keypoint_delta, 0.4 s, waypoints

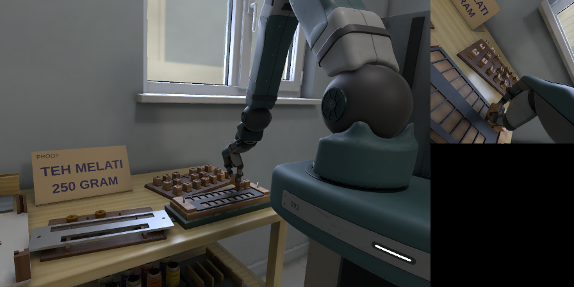R 78 280 864, 19 97 13, -55 0 83, 9, tips 15 29 124, 16 61 125, 6 45 62. Base. Camera 365, 1 20 98, 100 -5 0

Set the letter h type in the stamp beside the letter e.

R500522500496500507506500492t502510497i502490497m500500500 B500500500
